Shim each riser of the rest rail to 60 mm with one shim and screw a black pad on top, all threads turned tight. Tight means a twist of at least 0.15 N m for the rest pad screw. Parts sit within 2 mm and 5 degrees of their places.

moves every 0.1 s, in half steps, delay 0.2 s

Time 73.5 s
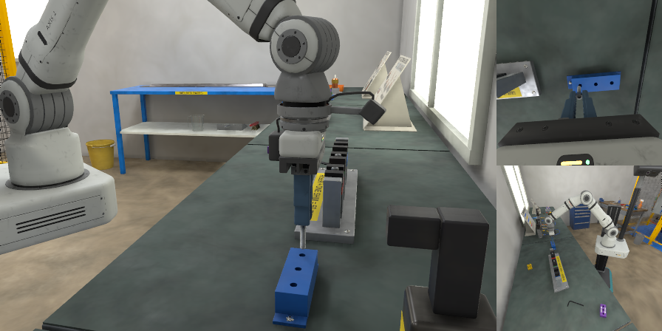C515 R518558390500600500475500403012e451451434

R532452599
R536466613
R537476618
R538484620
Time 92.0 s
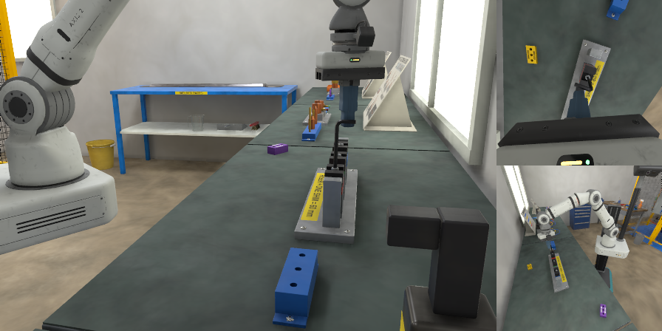C515 R545535445499600501401500488000e458448459

R435500491500488500500
R438498524500488500500
R461500553500486500500
R489500565500488500500
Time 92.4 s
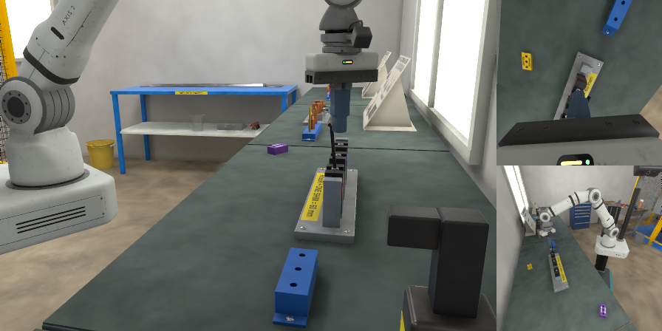C515 R537535435500600501402500479000e453445456

R525500559500488500500
R553500541500488500500
R566502506500488500500
R561502474500488500500
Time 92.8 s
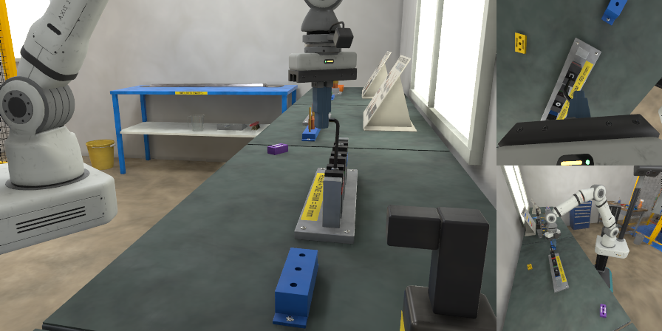C515 R534535446500600501404500471000e449441461

R534500445500488500500
R506500434500488500500
R471500440500488500500
R446500461500488500500
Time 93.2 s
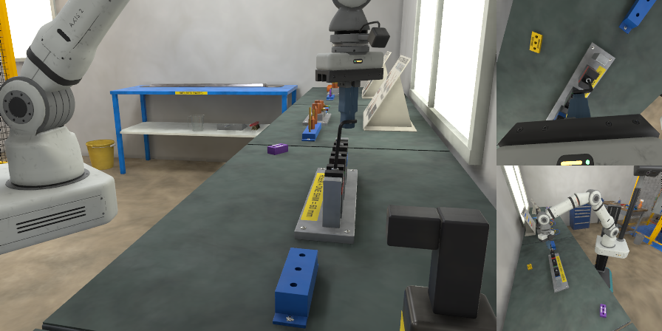C515 R545536443499600501407500462000e458449459

R435500497500488500500
R440498529500488500500
R466500557500486500500
R496500568500488500500
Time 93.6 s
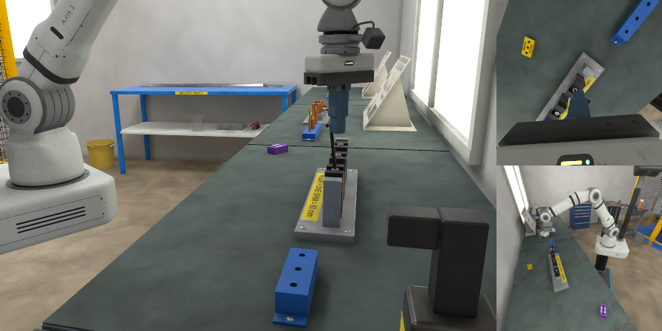C515 R537536435500600501411500455000e452444456

R533500557500488500500
R557500534501488502500
R566502498501488502500
R558502469500488500500
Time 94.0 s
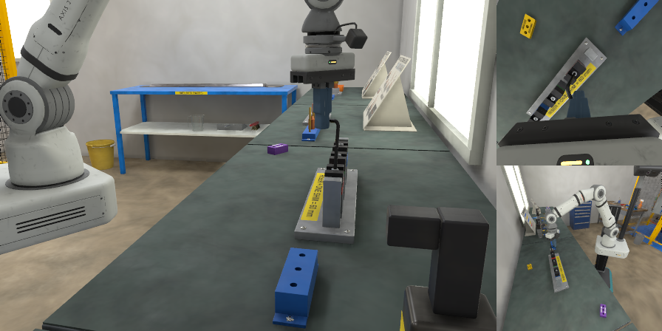C515 R535536446500600501415500447000e450442461

R529500442499488498500
R498498432499488498500
R463500444500488500500
R441500469500488500500
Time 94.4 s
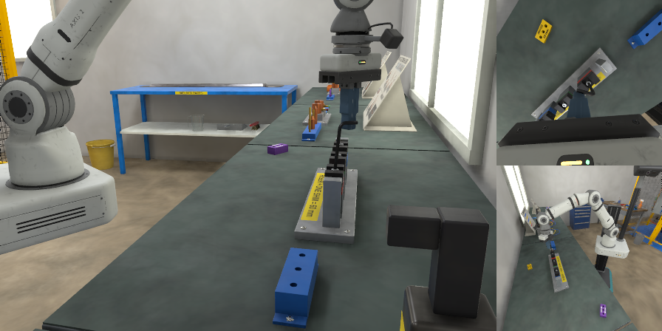C515 R545536442499600501420500440000e458449459

R435500504500488500500
R443500535500488500500
R473500559498488501500
R504500567498488501500
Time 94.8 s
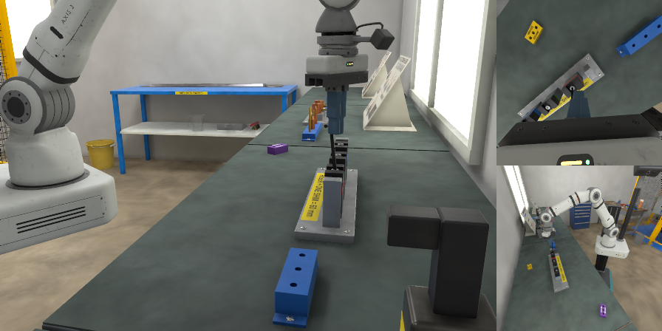C515 R536536435500600501425500434000e452444456

R538500554500488500500
R558502529501488502500
R564500492501488502500
R556500462500486500500
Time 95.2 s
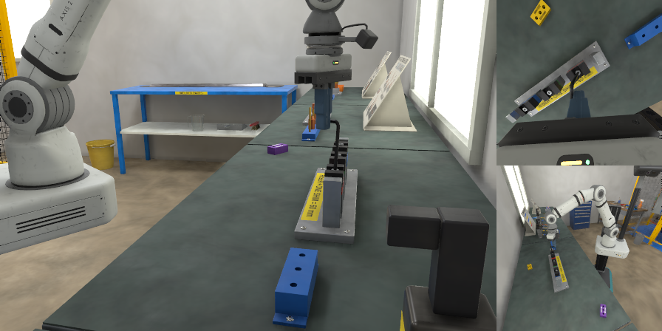C515 R535536447500600500431500428000e450442462

R524500439501488498500
R492500434501488498500
R459500449500488500500
R439500474498488501500
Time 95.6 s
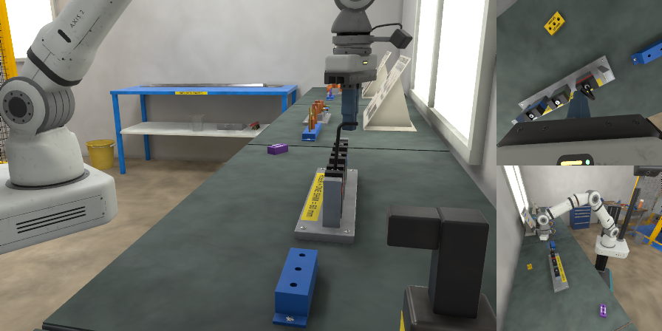C515 R546537441499600500438500422000e459449459

R436500510498488501500
R447500540500488500500
R478500562500486500500
R510500566500488500500
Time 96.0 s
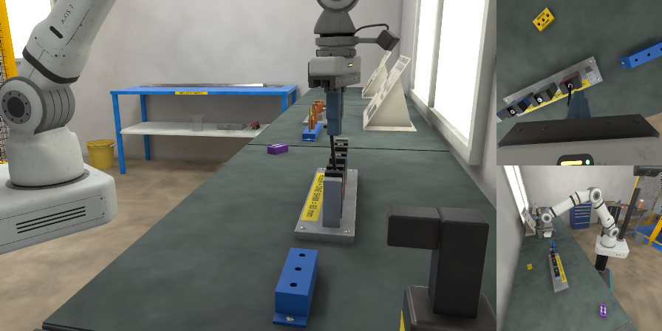C515 R536537436500600500444500417000e451444457

R543500548501488502500
R561500524501488502500
R564500492500488500500
R552500469500488500500
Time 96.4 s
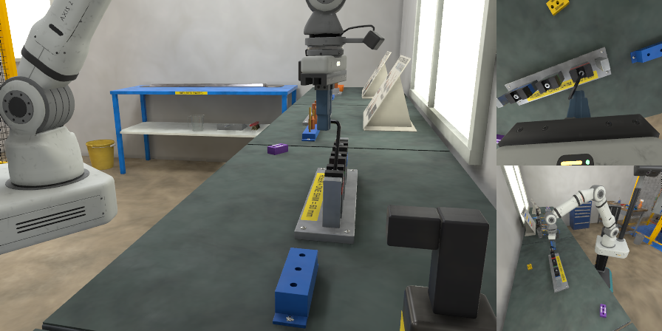C515 R536537447500600500452500413000e451443462

R531500454
R514500454
R500500463
R494498471
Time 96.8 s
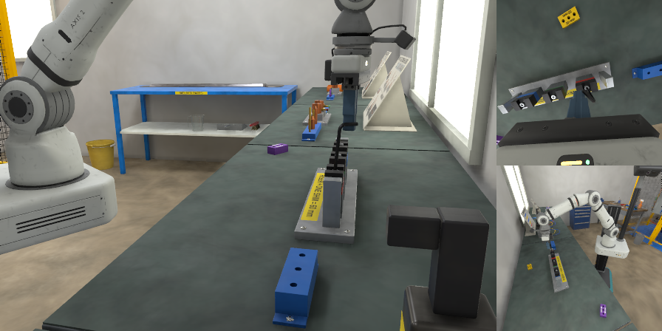C515 R546537443499600500458499409000e459450459

R491498474
R492498477
R494498479
hold
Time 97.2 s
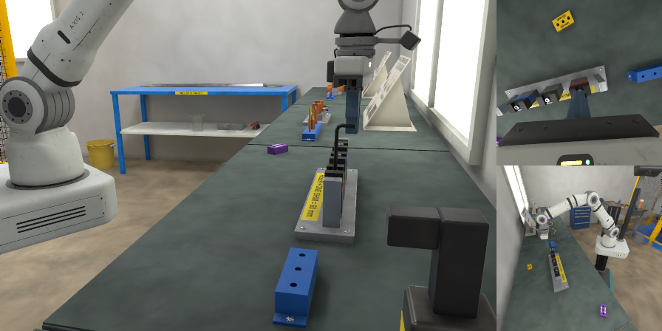C515 R545537438499600501458500409000e459450457

hold
hold
R501496498498498499500
R505494509
R508486514499498498500
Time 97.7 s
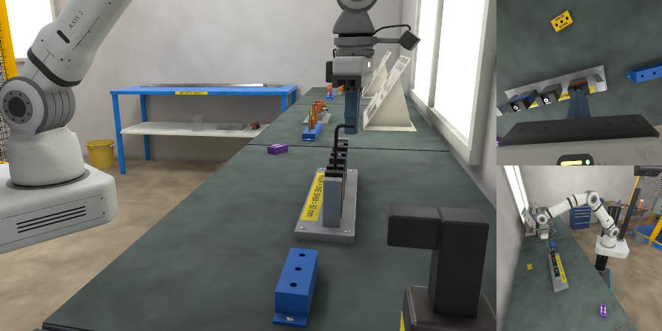C515 R545537437499600501458501409000e459450456

R506478515
R500468508500502500500
R492466502501508504526
R487474497502514506500
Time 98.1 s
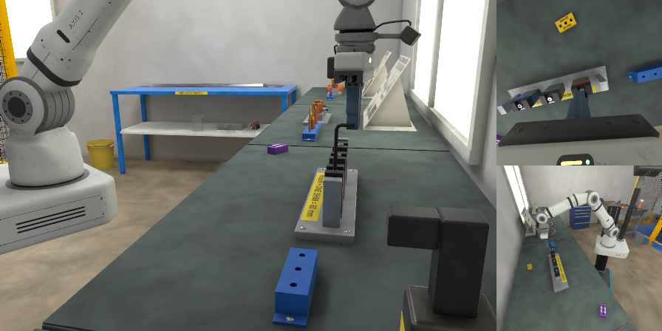C515 R546535440500600501459501409000e459449458

R482490495504520507500
R478500496505524509500
R478504496505524509500
R487504497504516505500
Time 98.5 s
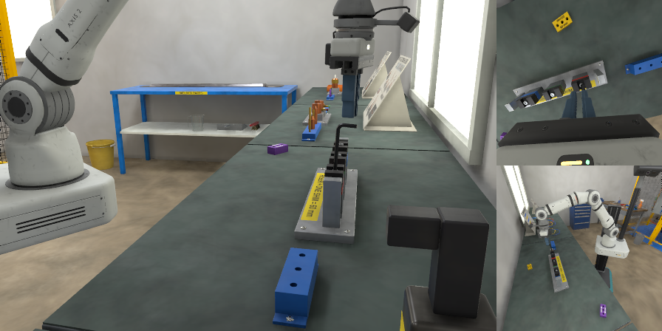C515 R544530440497600502451501413014e457448458

hold
hold
hold
hold
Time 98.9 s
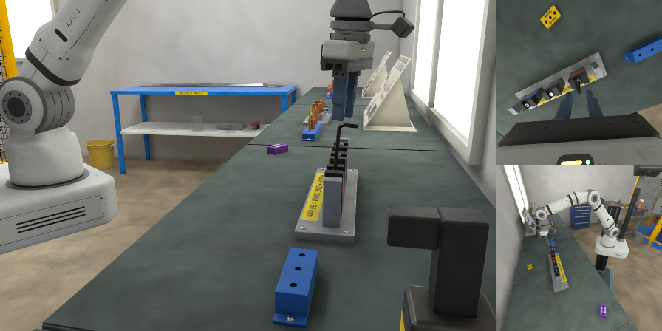C515 R541531439494600505441501419026e457448457

R499506502500488500500
R499514504498478501500
R500520506498474499500
R500522506499476498500
R499528502500484500500
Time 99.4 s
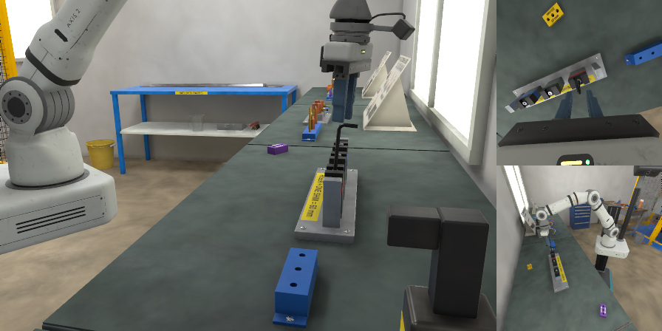C515 R541532439493600505447500415026e457449457

R498532501500492500474
R500526500
hold
R500500500
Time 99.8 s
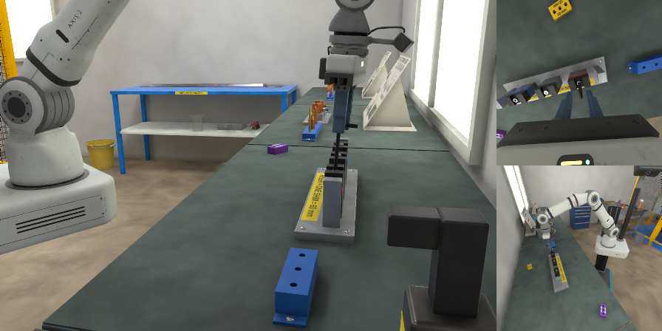C515 R541537440493600503458500409026e458449457

hold
hold
hold
hold
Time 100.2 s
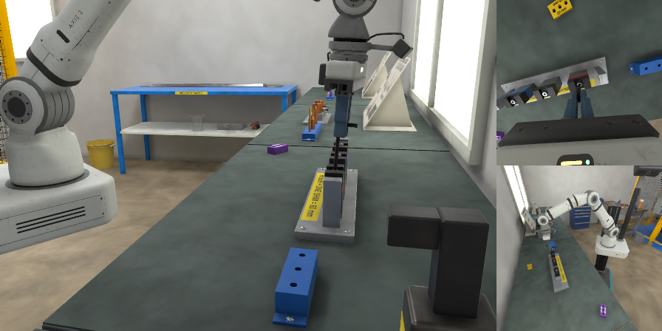C515 R541539440493600503458500409006e459450457

R500486500
R501472502
R502462516499498498500
R505468534499494498500
R509478554499490496500
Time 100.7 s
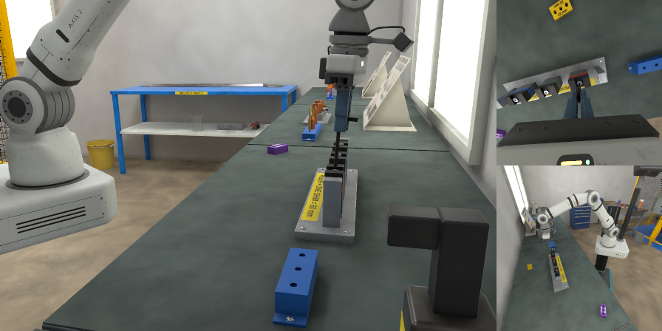C515 R541535441494600503458500409005e458449457

R511486561499488496500
R509494554499488496500
R509498545499490496500
R510502549499490496500
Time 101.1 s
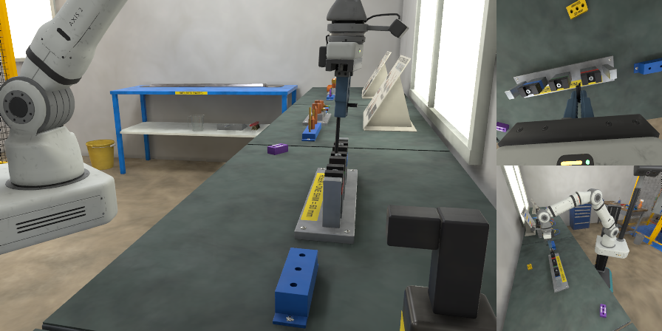C515 R543531451496600502464500407005e457447462

R510504559498488494500
R509508556499490496500
R509508539499492496500
R505506519
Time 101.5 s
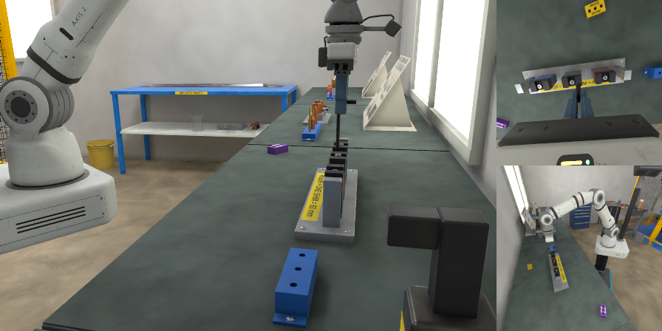C515 R545532461499600500472500404005e457447467

hold
hold
hold
hold
hold
